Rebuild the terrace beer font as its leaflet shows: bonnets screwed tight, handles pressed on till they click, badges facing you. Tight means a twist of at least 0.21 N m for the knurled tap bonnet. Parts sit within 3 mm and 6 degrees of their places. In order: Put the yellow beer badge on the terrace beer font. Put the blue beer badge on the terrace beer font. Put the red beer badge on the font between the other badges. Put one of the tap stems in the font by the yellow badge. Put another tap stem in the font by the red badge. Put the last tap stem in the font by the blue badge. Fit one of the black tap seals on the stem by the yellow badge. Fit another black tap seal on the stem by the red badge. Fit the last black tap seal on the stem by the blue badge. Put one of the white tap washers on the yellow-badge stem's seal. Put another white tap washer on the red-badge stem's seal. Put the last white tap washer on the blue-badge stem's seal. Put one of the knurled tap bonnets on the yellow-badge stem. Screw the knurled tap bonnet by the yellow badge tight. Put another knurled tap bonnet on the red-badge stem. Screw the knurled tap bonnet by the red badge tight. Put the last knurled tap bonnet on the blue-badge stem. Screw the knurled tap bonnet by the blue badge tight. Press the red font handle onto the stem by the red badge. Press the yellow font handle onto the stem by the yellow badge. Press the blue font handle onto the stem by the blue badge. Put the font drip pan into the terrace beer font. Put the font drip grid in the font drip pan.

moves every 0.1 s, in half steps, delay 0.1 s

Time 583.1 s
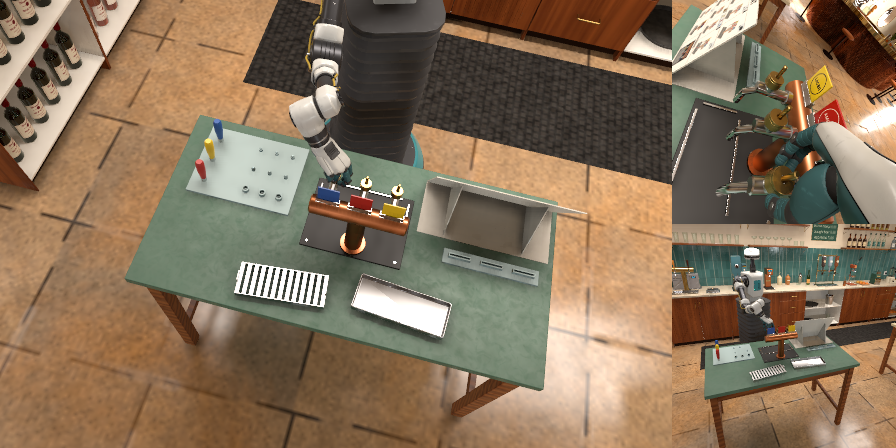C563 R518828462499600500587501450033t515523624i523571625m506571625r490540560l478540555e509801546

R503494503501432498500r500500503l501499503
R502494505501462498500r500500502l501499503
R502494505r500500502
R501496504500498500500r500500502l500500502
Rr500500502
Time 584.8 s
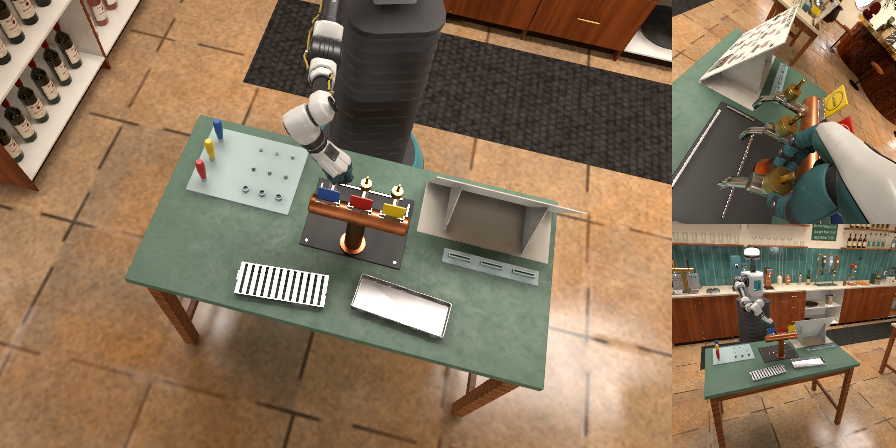C563 R518828462500600500583500445025t514526624i524566626m506566625r490540564l479539558e509804548

R503496503500600500500i498490497m500491496r500500497
R503496503499602502500l500500498
R503496503499602502500r500500497l500500498
R503496503499604502500m500491497l500500498
R503496503499600502500
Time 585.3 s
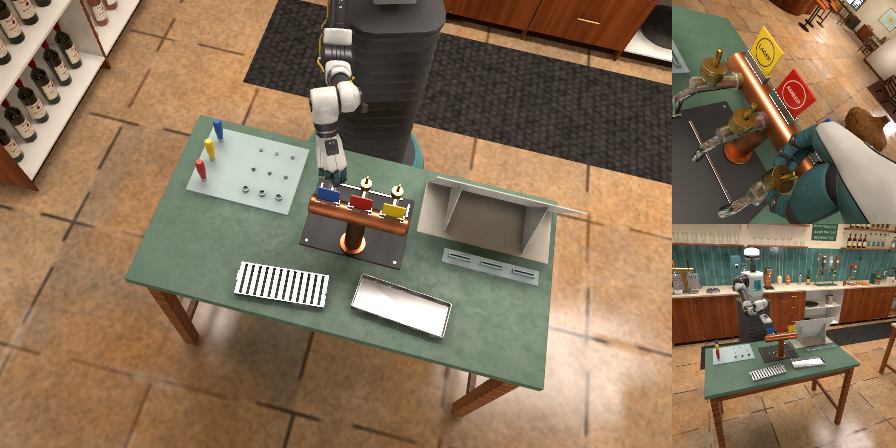C563 R518828462501600500507500400024t515527624i524566625m506566625r490540560l479540555e524815557

R503496503499600502500r500501497l500501498
R501496503502602501500
R501496503502604501500
R503496503501602503500r499501499l500501498
R503496503501592503500
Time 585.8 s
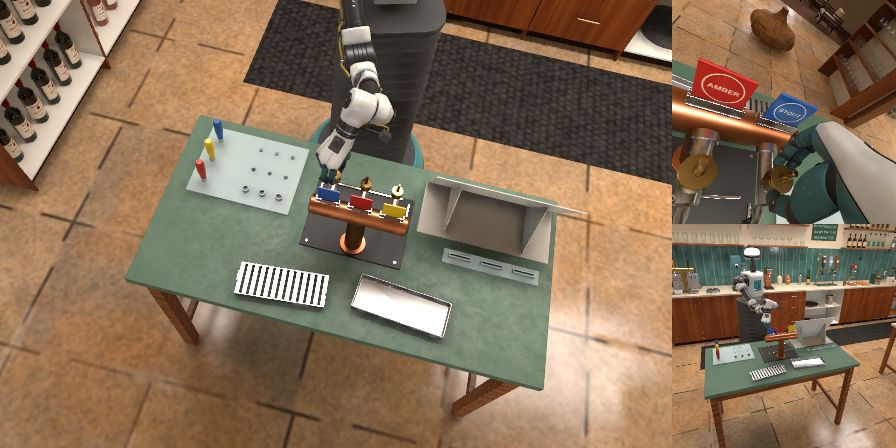C563 R518828462501600500425500434024t516527624i524566625m506566625r490541557l479541552e538807552

R501496503500578500500
R501496503500554500500r500501499
hold
R502496505500506500500
hold
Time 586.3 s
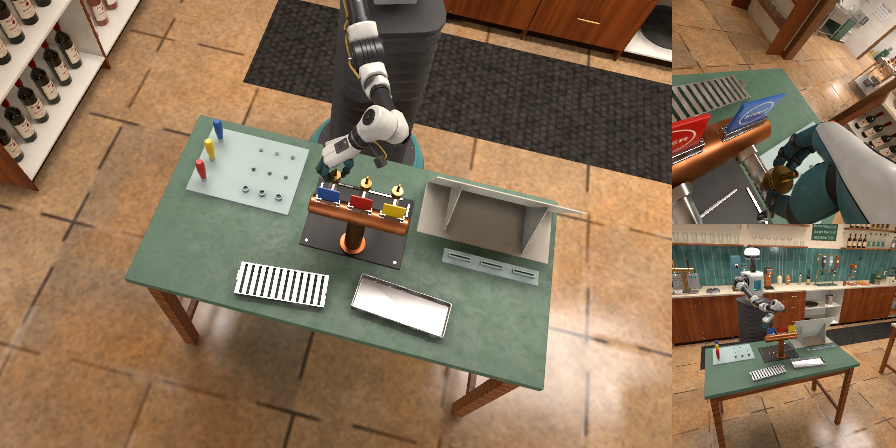C563 R518828462500600500403500477024t516527624i524566625m506566625r490542556l478542551e540798546

hold
R503496503500496500500t500509498i499495499m500496499
R503496503500488500500t499500500i500500501m500500501
R503496503500468500500t500498500i500502500m500502500
R501496503500448500500t500496500i500504500m500504500
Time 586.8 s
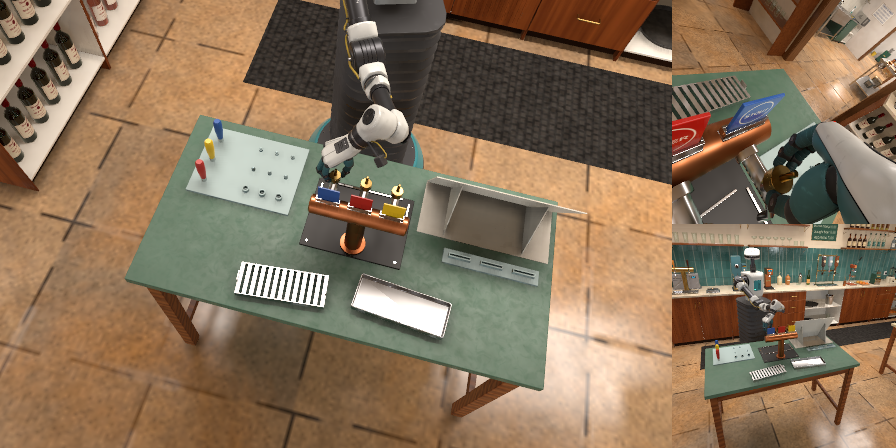C563 R518828462500600500404500472026t517526624i524567626m506567626r490542556l478542551e540801548

R501498503500424500500t500497500m500503499
R502498501500406500500
R501496503500400500500m500502500r500500501l500500501
R501496503499398502500t499500500r500500503l500498504
R501496503497398501500r500499504l500499503
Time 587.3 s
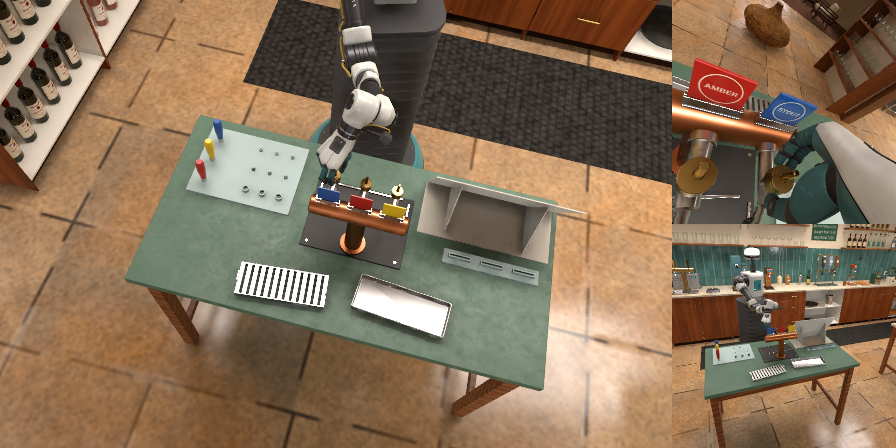C563 R518828462500600500450500413033t516523624i524571626m506570625r490542556l478542551e532813556

R501496503500398500500t499500500r500498507l501498505
R501496503501398498500r500500504l500500503
R501496503501396498500r500500504l500500503
R501496503501396498500r500500502l500500502
R501496503501398498500r500499503
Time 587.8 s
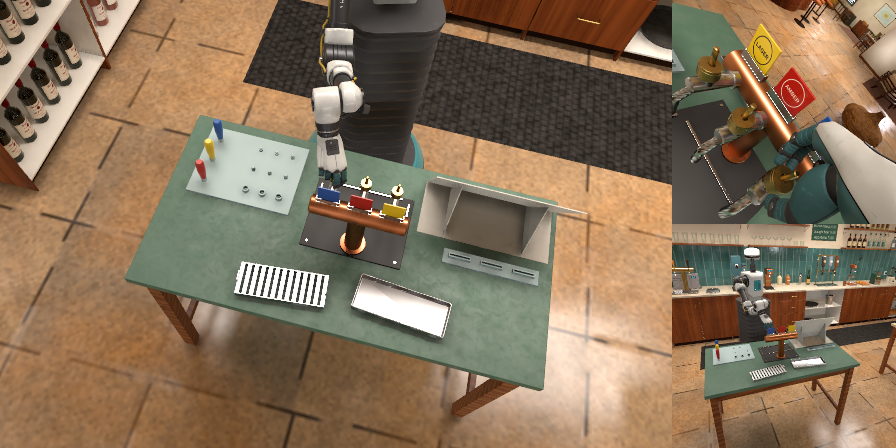C563 R518828462499600500540500408033t515523624i524571626m506571625r490541563l478540557e514811553

R501494503501398498500
R501494503501400498500l501500501
R501494503501414498500
R503494503501432498500
R502494505500460500500l500499501
